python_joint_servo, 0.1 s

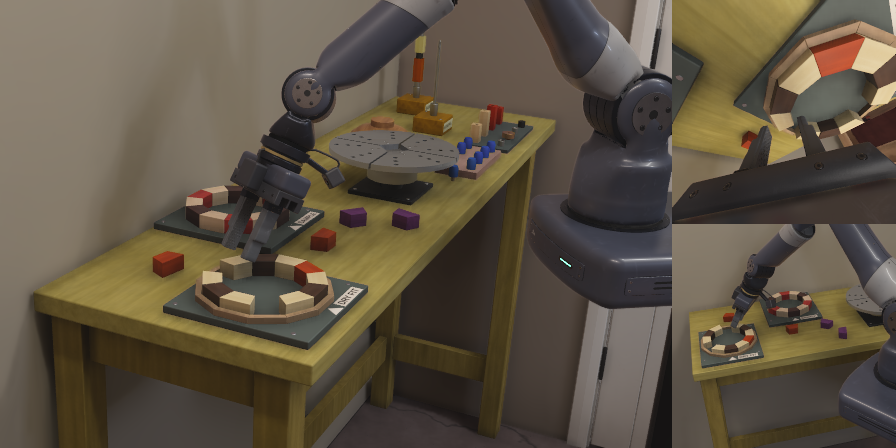R joints -1 49 82 25 25 -44, 644 53 54, 42 19 -89, -41 91 0, 40. Torso joints 541. Base. Camera 807 1270 552, -22 -91 -35, -98 22 5
arm.servo_j([-0.021, 0.858, 1.435, 0.440, 0.436, -0.765])
arm.gripper.move(0.040)
torso.move(0.541)
base.move(0.000, 0.000, 0.000)

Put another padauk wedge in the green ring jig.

arm.servo_j([0.024, 0.789, 1.494, 0.508, 0.486, -0.927])
